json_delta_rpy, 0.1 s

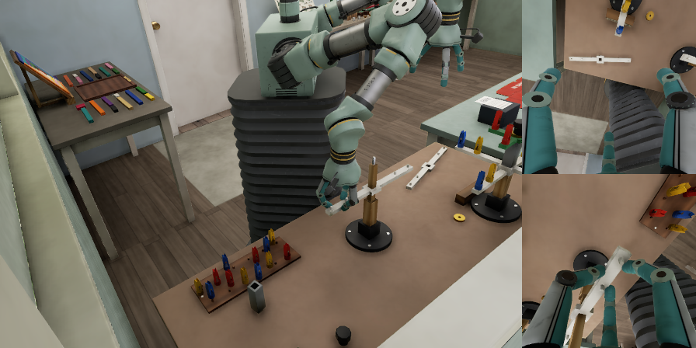R 201 -475 190, -2 7 -100, -69 72 7, 33, tips 0 -14 146, 25 15 146, -25 16 146. L 492 -45 385, 0 0 -100, 0 -100 0, 142, tips 0 82 147, 71 -41 147, -71 -41 147. Base. Camera 208 -1282 829, -22 81 -55, 98 19 -10

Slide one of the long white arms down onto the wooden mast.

{"right": {"position": {"x": -0.3, "y": 0.0, "z": -6.2}, "grip": 0.13}}
